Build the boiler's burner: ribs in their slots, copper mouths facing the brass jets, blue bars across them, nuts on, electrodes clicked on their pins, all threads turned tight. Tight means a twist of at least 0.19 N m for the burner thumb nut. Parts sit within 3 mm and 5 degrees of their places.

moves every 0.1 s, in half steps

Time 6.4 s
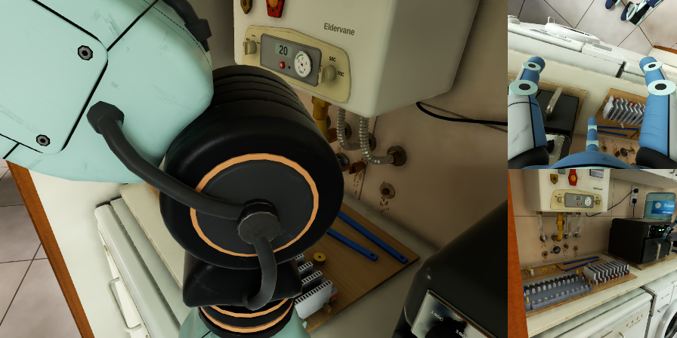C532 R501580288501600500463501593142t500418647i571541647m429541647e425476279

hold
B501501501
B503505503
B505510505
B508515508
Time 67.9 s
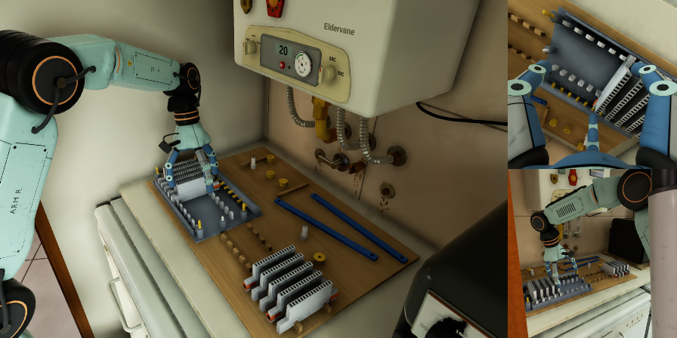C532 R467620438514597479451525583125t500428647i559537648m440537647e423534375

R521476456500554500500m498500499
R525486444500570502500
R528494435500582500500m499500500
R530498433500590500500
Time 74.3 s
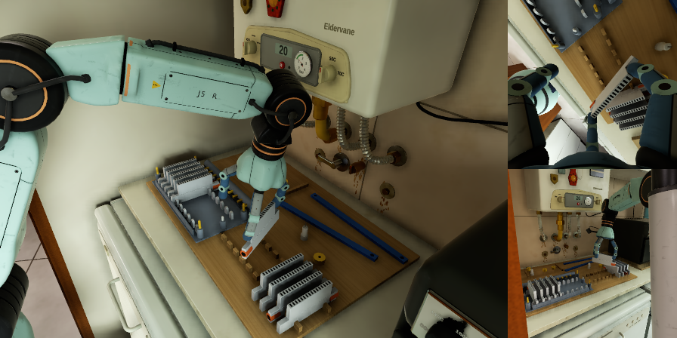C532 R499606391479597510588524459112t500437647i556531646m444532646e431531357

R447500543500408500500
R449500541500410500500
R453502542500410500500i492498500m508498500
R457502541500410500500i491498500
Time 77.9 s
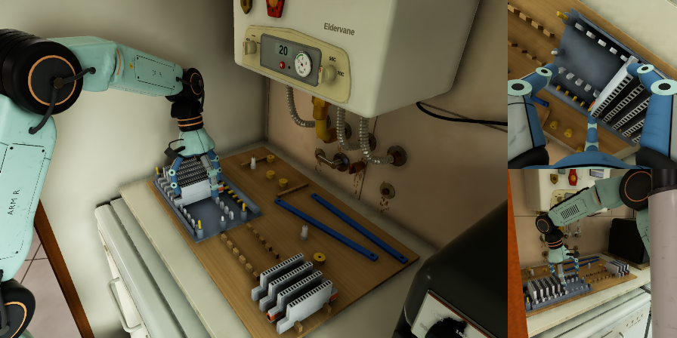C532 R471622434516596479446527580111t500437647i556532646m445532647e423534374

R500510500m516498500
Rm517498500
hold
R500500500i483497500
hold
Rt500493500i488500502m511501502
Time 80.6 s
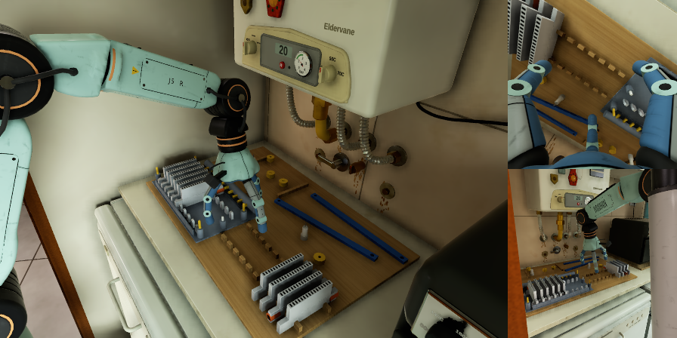C532 R499616396514597480446525580129t500427647i562536647m437536647e423529360

R569502409500500500500
R566502411
R568502411500500500500
R560502422
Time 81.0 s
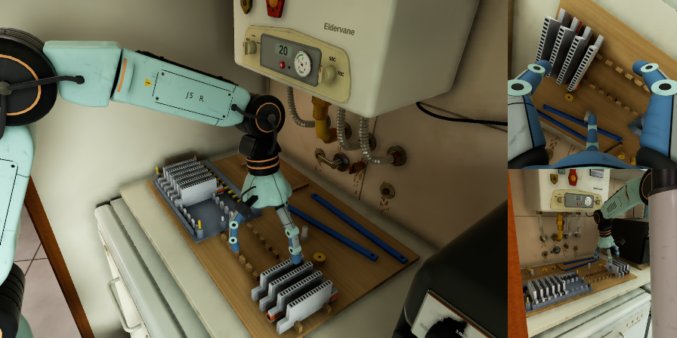C532 R513616377513597481446524581129t500427647i562536647m437536647e428530358

R548502435
R533500456
R521500474
R511500488
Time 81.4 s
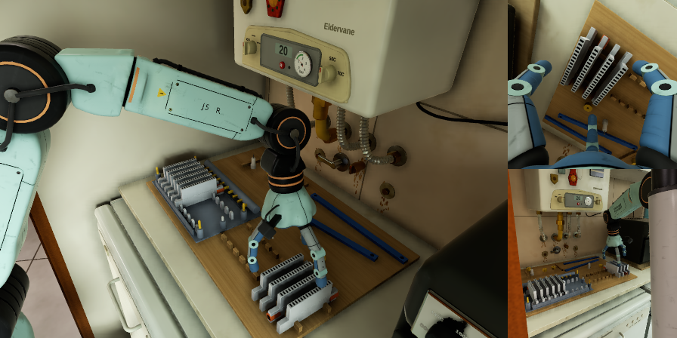C532 R521617367513597481446524580129t500427647i562536647m437536647e433532356

hold
hold
hold
hold
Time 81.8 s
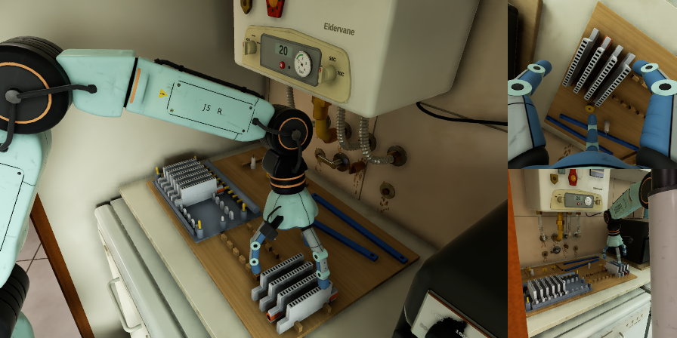C532 R522617366514597480446524580129t500427647i562536647m437536647e433532356

hold
hold
R498508500
R496516499
R497526497
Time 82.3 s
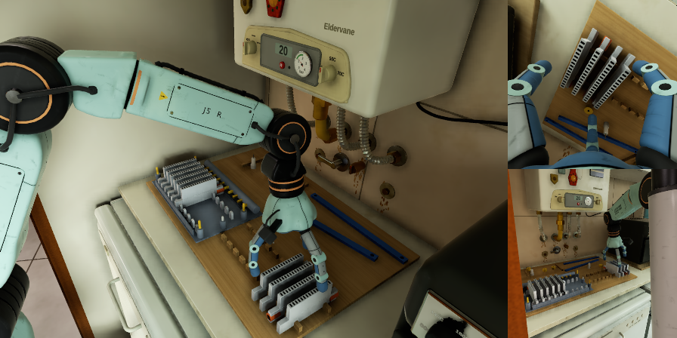C532 R521618366514597480446524580129t500427647i562536647m437536647e433532356

R499532498
R498528500
R500518500
R500510500
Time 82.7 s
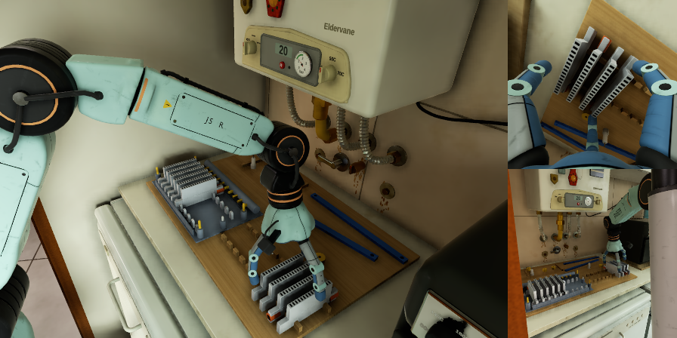C532 R521624366514597480446524580129t500427647i562536647m437536647e434533357

hold
hold
Rt500506500i496498500m504498500
hold
Ri496498500m504498500
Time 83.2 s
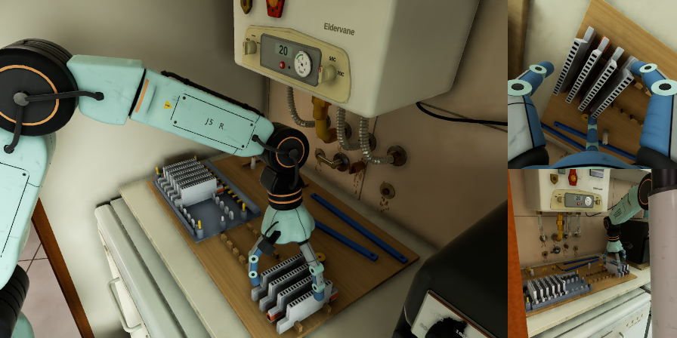C532 R521624366514597480446524580124t500431647i560535647m439535647e434533357

Rt500502500i496498500m504497500
Ri496497500m504497500
Rt500502500m504498500
Rt500503500i500501500m500501500
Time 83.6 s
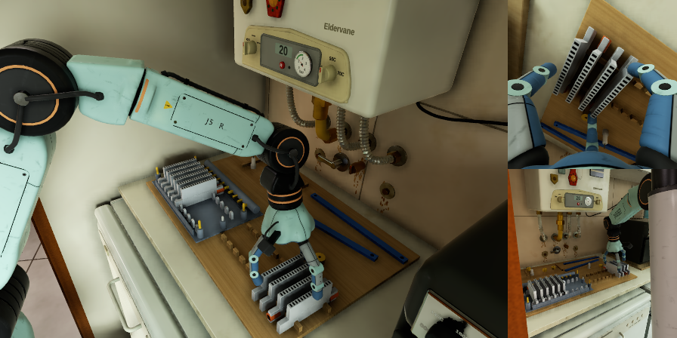C532 R521624366514597480446524580115t500435647i557532646m443532646e434533357

Rt500499500i498500500m502499500
Rt500509501i484492501m515492501
Rt500524500i466481497m534481497
Rt500537496i451473489m549473489
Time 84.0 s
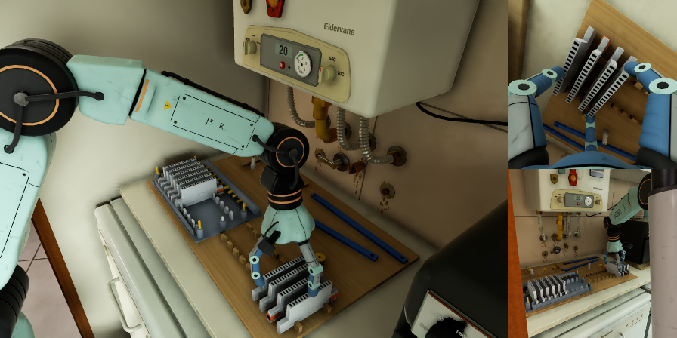C532 R521624366514597480446524580102t500446648i555527647m445527647e434533357

Rt500492499i500504500m501504500
Rt500479500i501507500m499506500
Rt500471499i501509499m499509499
Rt500491499i498506499m502506499
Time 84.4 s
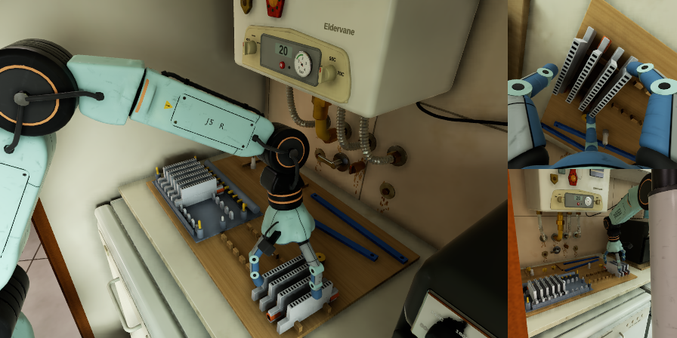C532 R521624366514597480446524580115t500434646i557531646m443531646e434533357

Rt500501500i497505500m503506500
Rm504504500
Ri496502500
R500496500i496500500m504500500
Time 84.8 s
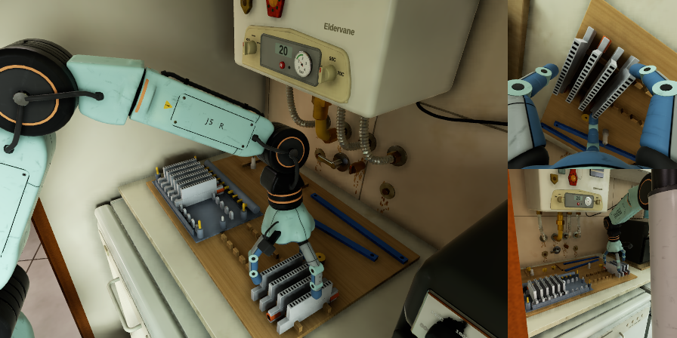C532 R521624366514597480446524580115t500437647i557535646m444535646e434533357

R500488500i495499500m504499500
R500474500i495498501m505498501
R498452501i495497501m505497501
R494438509i494496501m506496501
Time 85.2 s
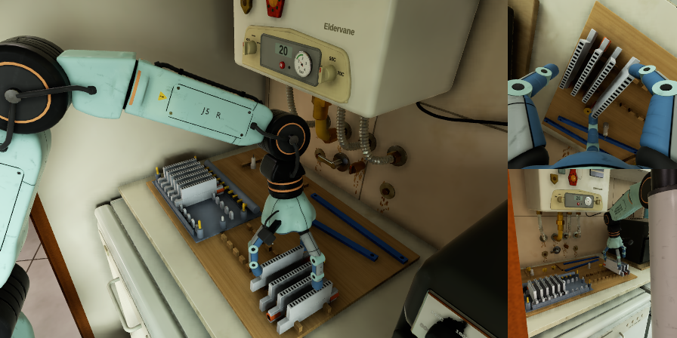C532 R521619366514597480446524580114t500437647i556534646m444534646e433532356

R481438526
R469450546i494497501m506497501
R454468565i493497501
R442486579m507497501
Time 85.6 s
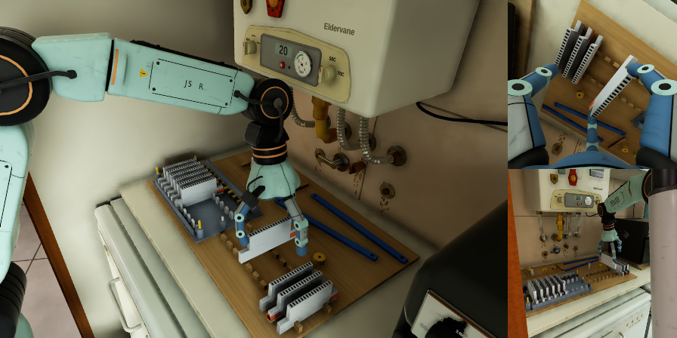C532 R514608375514597480446525580112t500437647i556532646m444532646e427529357

R435496585
R432498589i493498501m508498501
R433498591i492498501m508498501
R433498591
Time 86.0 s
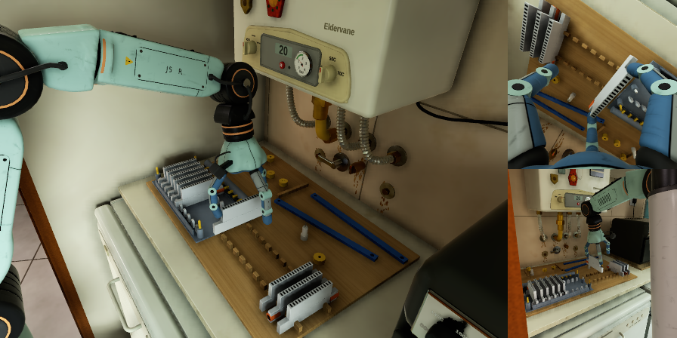C532 R498607396515597480446525580111t500437647i556531647m444531647e422528358

R433498591m508498501
R433498591i491498501m509498501
R433500591
R436502588501502502500
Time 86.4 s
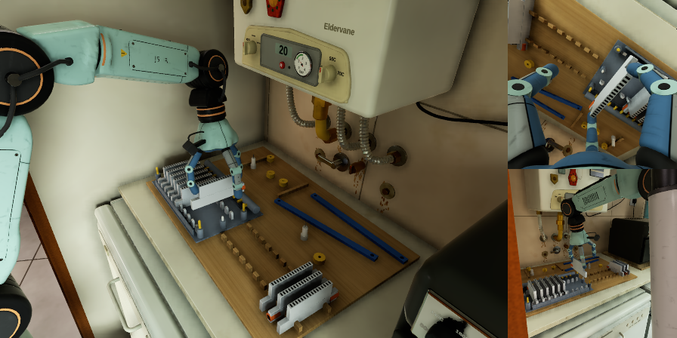C532 R484607416514597480446525581111t500437647i556531647m444531647e421529362

R443512577i490499500
R451522567m510499500
R467532544
R482536523
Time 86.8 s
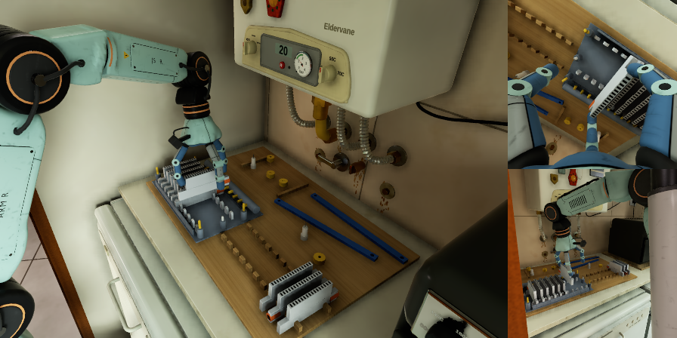C532 R475611428514597480447524581111t500437647i556531646m444531646e422531368

R494530509i490498501m511499501
R500520502i489498501
R500510498
hold
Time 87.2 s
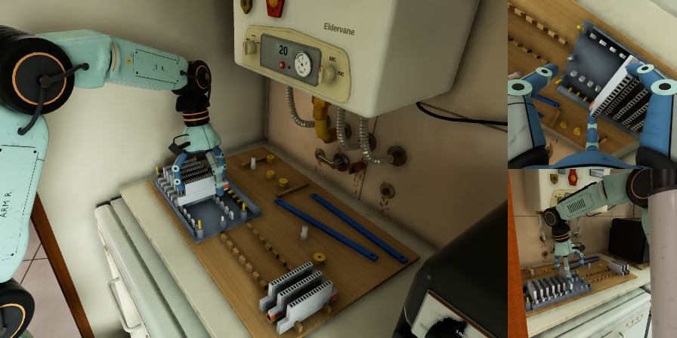C532 R474616429513597480446524581111t500437647i556531646m444532646e423532370

Ri488499501m512498501
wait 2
Ri488498501
Rm513497501
Ri487498501
hold
Ri487497501
R500502502i486497501m513497501
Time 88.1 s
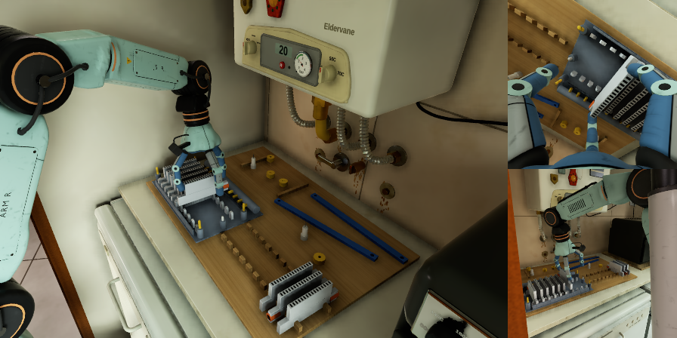C532 R474616429513597480446524581111t500437647i556532646m445532647e423532370

R499506504498498500500m514497501
R499510504499498498500
R500516502
R498518500i486497501
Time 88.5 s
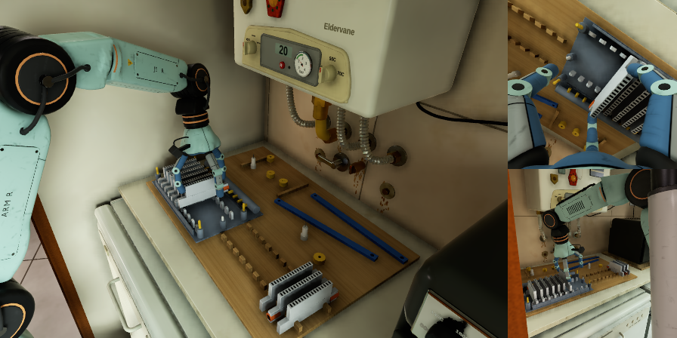C532 R474618429515597480446525580111t500437647i555532646m445531647e423532371

R500516500m515497500
R498514500i485497500
R499512498
R499510498
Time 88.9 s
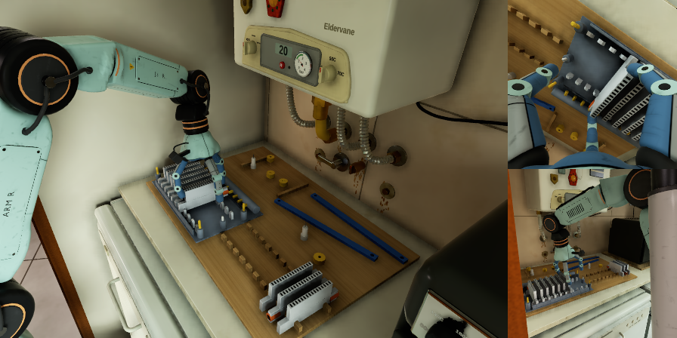C532 R474622429515597480446525580111t500437647i556532646m445531646e423533371

R500510500
R500508500i484497501
R500504500m516498501
hold
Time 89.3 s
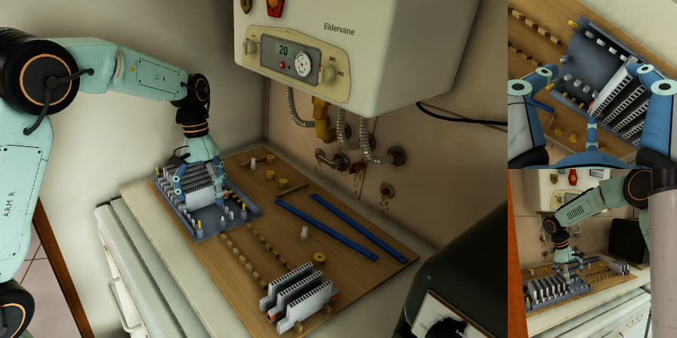C532 R474623429515597480446525580111t500437647i555532646m445531646e423533372

hold
Rt500491500i492501502m508502502
Rt500490500i494503503m506503503
Ri495503503m505504503
Ri496502502m504503502
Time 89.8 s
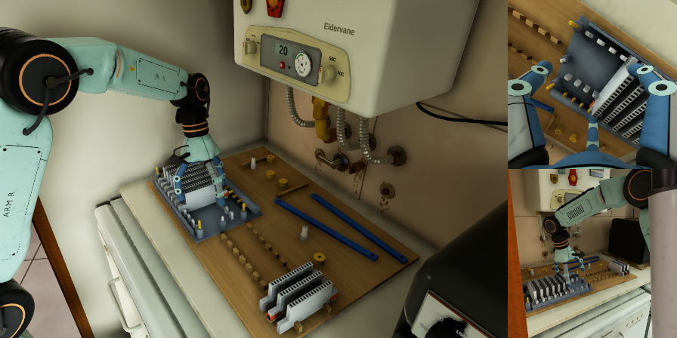C532 R474623429515597480446525580120t500428647i556535648m444535648e423533371

Ri497502501m503502501
Ri498501500m502501500
R500500500i499501500m501500500
R500492500i501501499m500500499
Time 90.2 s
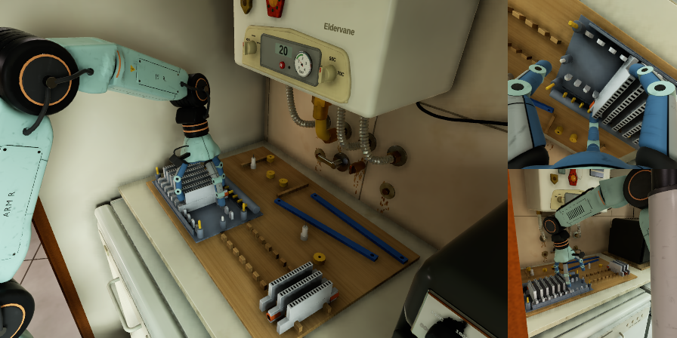C532 R474623429514597480446525580123t500427647i557536648m443537649e423533371

R503480497i502500499m499500499
R510470486i502500499m498500499
R521468472i503500499m497500499
R538474451i504500499m496499499
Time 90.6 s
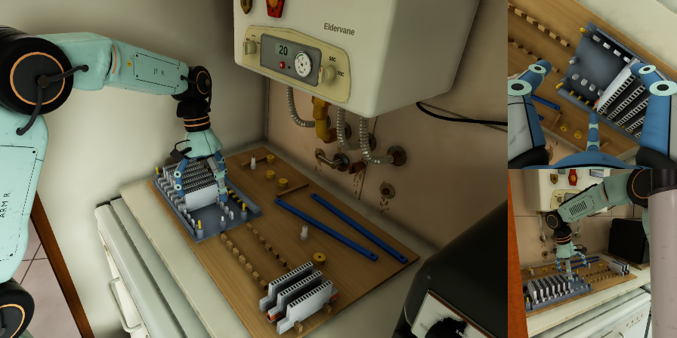C532 R475618427515597480446525580125t500427647i559537648m442537648e422531369

R552484434m496499499
R562492420
R564498412
R566500411i501500500
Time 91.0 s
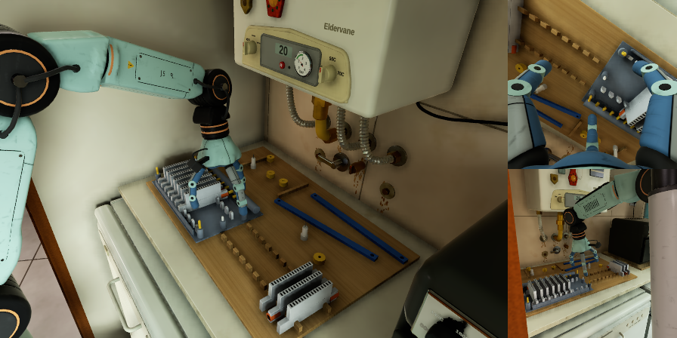C532 R487616412514597480446524580128t500427647i562536647m438536647e422529362

R568502411
R566502413
R564502412498500500500
R566500413
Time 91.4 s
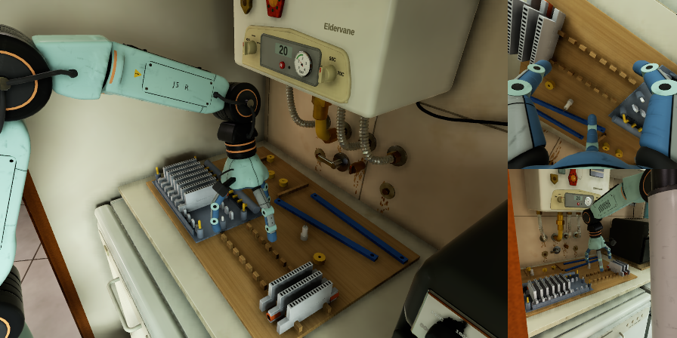C532 R503616390514597480446524580129t500427647i563536647m437536647e424529359

R568502413500500500500
R568502413
R565500415
R557500423498500500500
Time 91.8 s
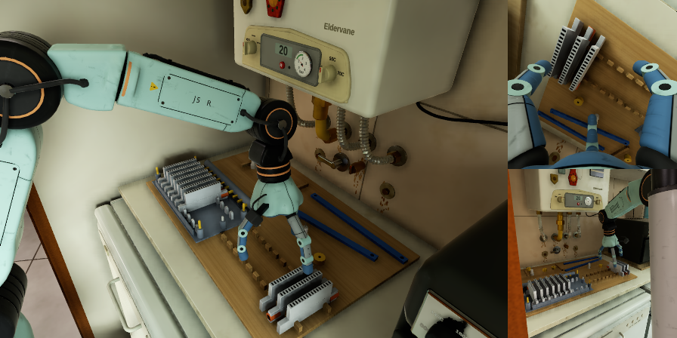C532 R516616373513597480445524580129t500427647i563536647m437536647e430531357

R548502437
R533502456
R518500476
R506500491
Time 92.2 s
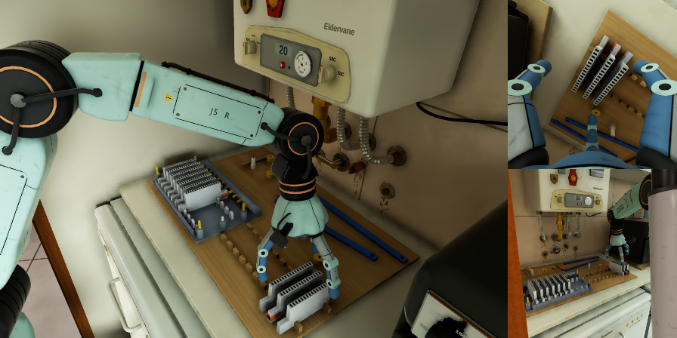C532 R525616361513597480445524580129t500427647i563536647m437536647e435533356

hold
hold
hold
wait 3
R500508498
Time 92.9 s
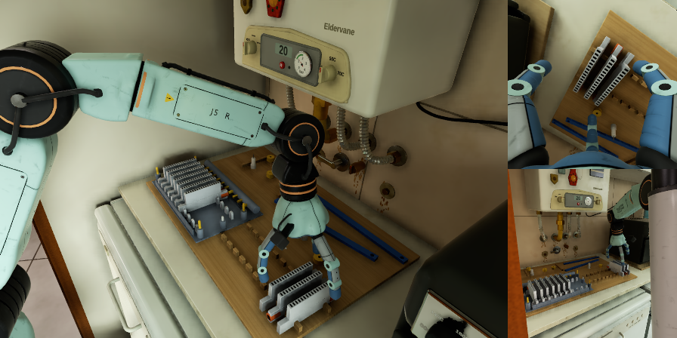C532 R525616361513597480446524580129t500427647i563536647m437536647e435533356

R499516498
R497528497
R499534498
R500530498
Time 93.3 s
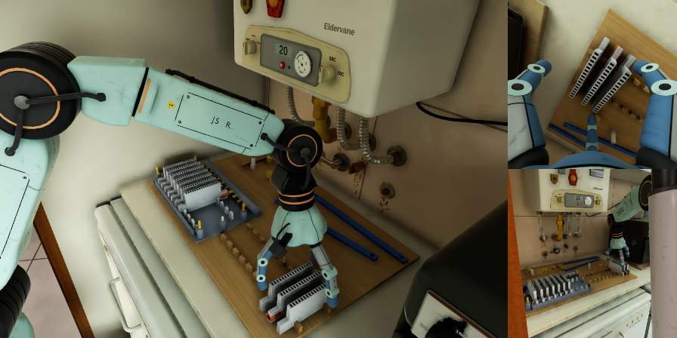C532 R525622360513597480446524580129t500427647i563536647m437536647e436534356

R500520498
R500508500
R498504500
Rt500506500i495497500m505498500
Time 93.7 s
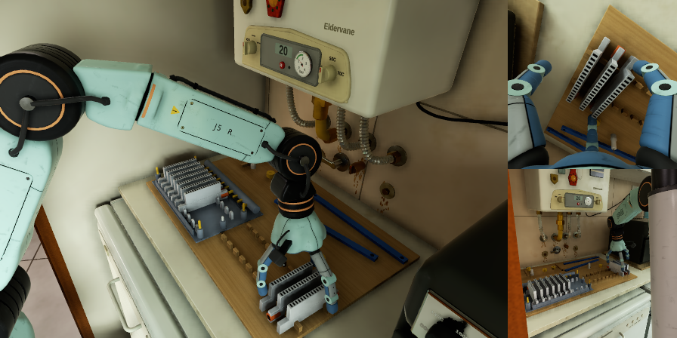C532 R525624360514597480445524580129t500427647i563536647m437536647e437534356

R500500500i492495500
Ri496498500m505498500
Rt500502500i496498500m505497500
Ri497498500
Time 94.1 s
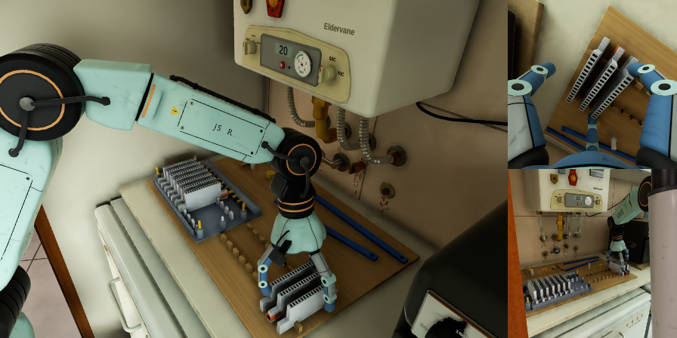C532 R525624360514597480445524580117t500433647i557533647m443533646e437534356

Rt500502500i500500499m500500501
Rt500503500i500501500m500501500
Rt500503501i493497501m508496501
Rt500516501i475486500m526485499
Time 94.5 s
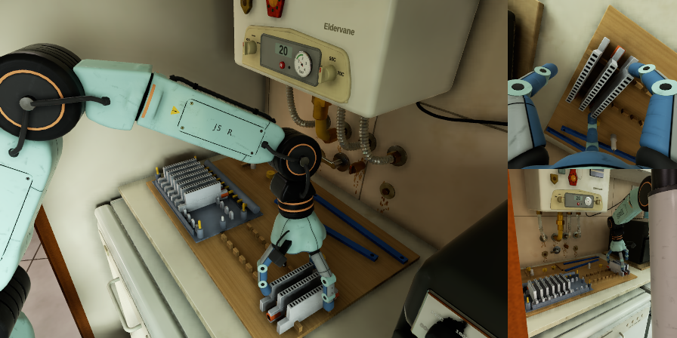C532 R525624360514597480445524580114t500436647i557533646m443532647e437534356

Rt500531498i457475493m543475492
Rt500534495i451474488m549474488
Rt500485499i501505500m499505500
Rt500472501i500511500
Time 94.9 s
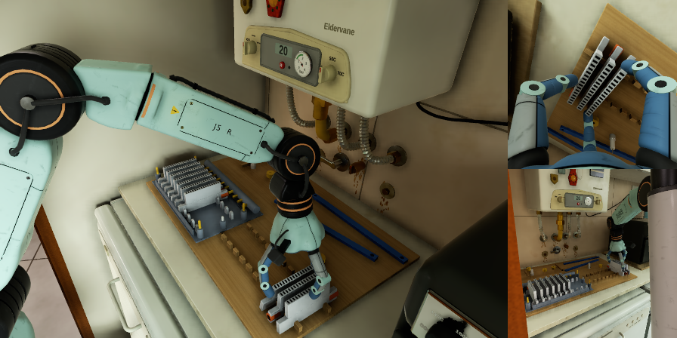C532 R525625361513597480445524580088t500463646i555522647m445522647e437534356

Ri499512500m499510500
Rt500492499i498507499m501507499
Ri498504499m503506500
Ri497502500m504504500
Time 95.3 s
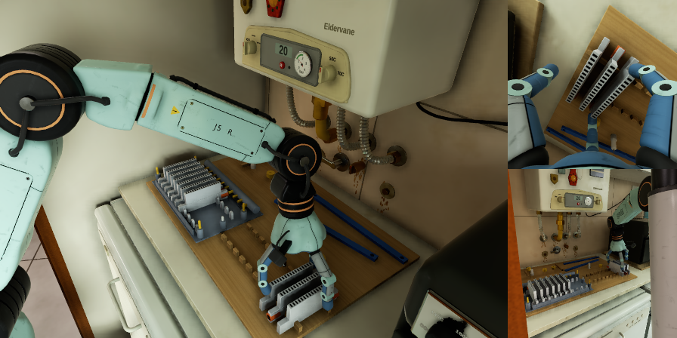C532 R525624360513597480445524580114t500437646i556535646m443534646e437534356

Ri497500500
R500498500m504500500
R500490500i496498500m505498500
R500476500i495497501
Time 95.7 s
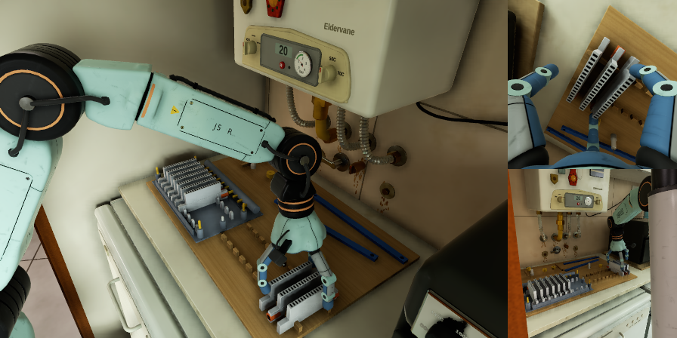C532 R525624360513597480445524580115t500437646i557535646m444535646e437534356

R498454501i495497501m505497501
R496438507i494497501m505497501
R484438523i494497501m505496501
R472448541m506497501
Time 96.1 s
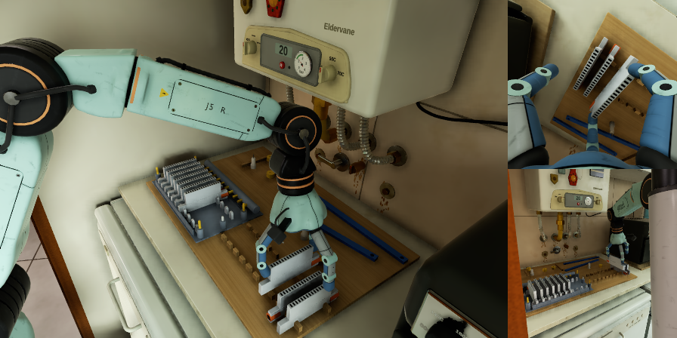C532 R524612362514597480446525580113t500437646i556533646m444533646e433532355

R455466561i493497501m506497501
R443484577m507497501
R437494586
R434498589i493498501
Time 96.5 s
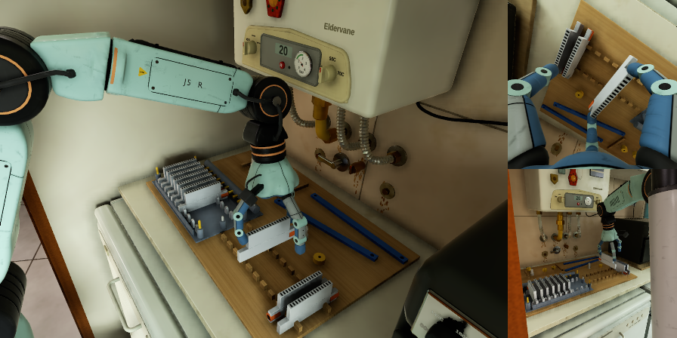C532 R512607377514597479446525580112t500437646i556531646m444531646e425529357

R431500593i492498501m508499501
R430498595
R430498595i492499501
R431500591m509499501
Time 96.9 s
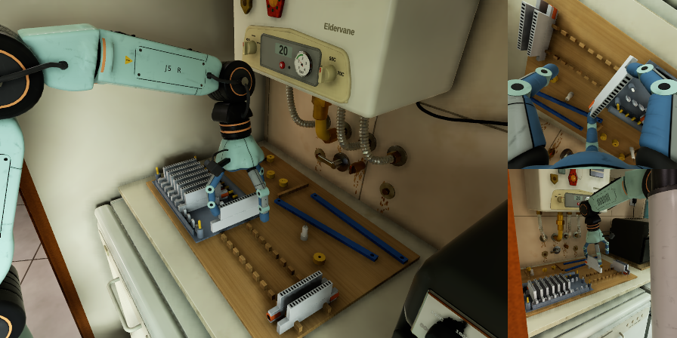C532 R497607398514597479446525580111t500437646i556531647m444531647e421528359

R434500589i491499501
R434502589
R439508582m509498500
R449518570m510498500
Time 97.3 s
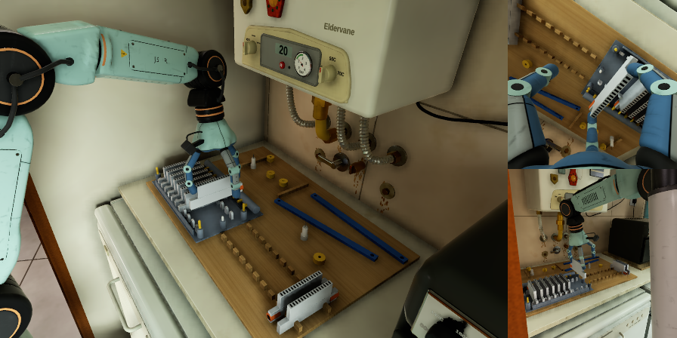C532 R483608416514597479446525580111t500437646i556531647m444531647e421529363

R466532548i490499500
R481538528
R491534512m510499501
R497524503i489498500
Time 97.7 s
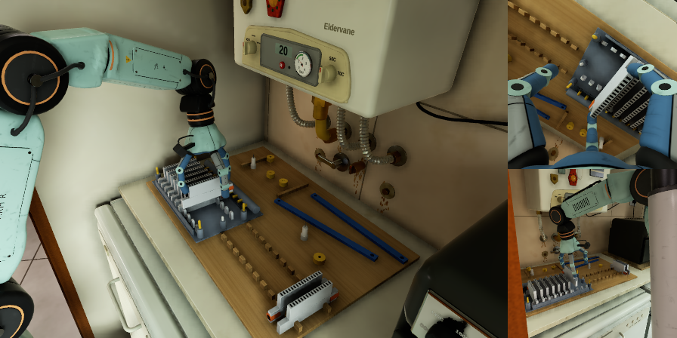C532 R478615424514597480446525580111t500437646i556532646m444531646e422531367

R500510500m511499501
hold
Ri489499501m512498501
hold
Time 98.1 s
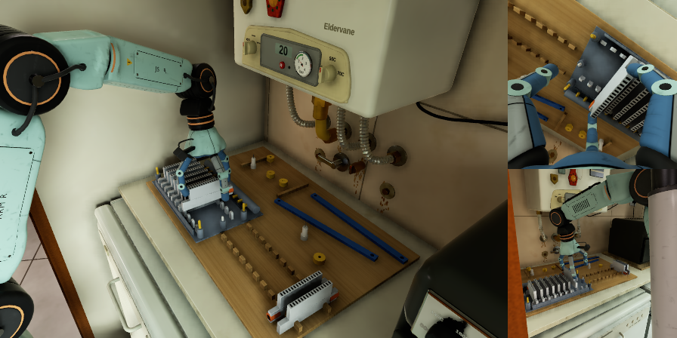C532 R478616424514597480446524580111t500437646i555531646m444532646e423531368

hold
Ri488498501m513498501
hold
Ri487498501
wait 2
R500506502m513498501
R499510504i486497501
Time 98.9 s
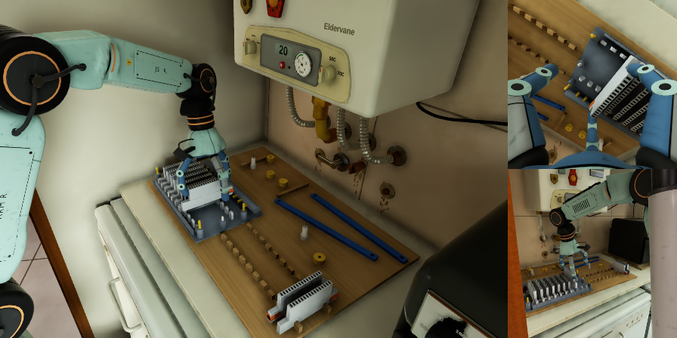C532 R478616424514597480446524580111t500437646i556532646m445532646e423531368

R500516502500500498500m514497501
R500518500
R498516500
R498514500i486497501
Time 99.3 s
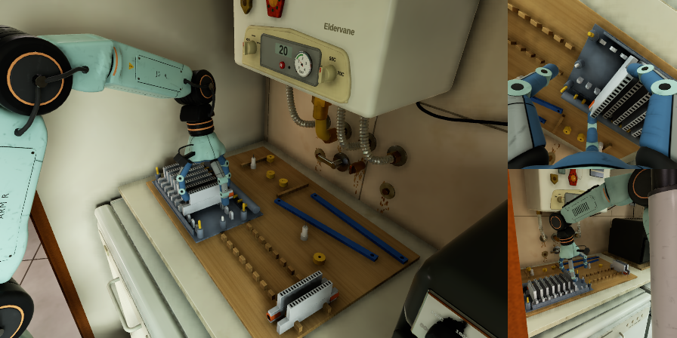C532 R477620424514597480446525580111t500437646i555532646m444532647e423531368

R498512500i485497501m515497500
R499510498
R500510498
R500510500
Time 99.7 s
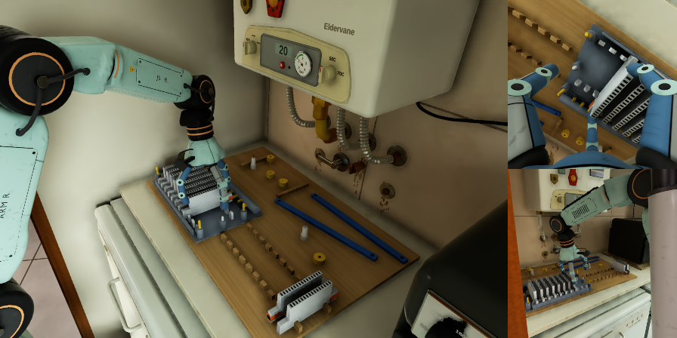C532 R477623424514597480446525580111t500437646i556532646m445531646e423532369

Ri484497501m515498501
hold
Rm516497501
Ri484497501
Rt500493500i490501502m511501502
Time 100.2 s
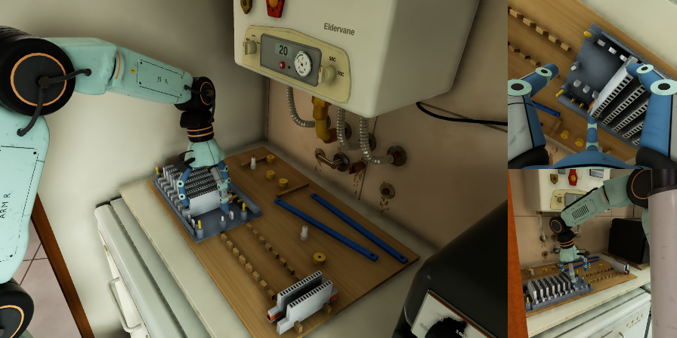C532 R477623424514597480446524580111t500437646i555531647m444532647e423532369

Rt500490500i494503503m507503503
Ri495504503m505504503
Ri496503502m504503502
Ri497502501m503501501
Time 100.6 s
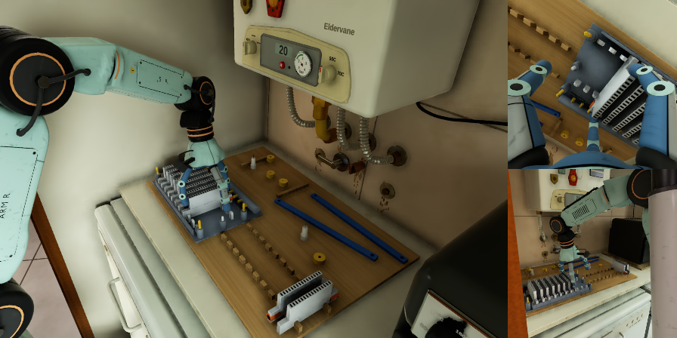C532 R477623424514597480446524580122t500428646i556536649m443536649e423532369

Ri498501500m502501500
R500502500i499501500m501501500
Ri501501499m500501499
R500500500i502501499m499500499
R500492500i502500499m498500499
R500482498500502500500i504500499m497500499
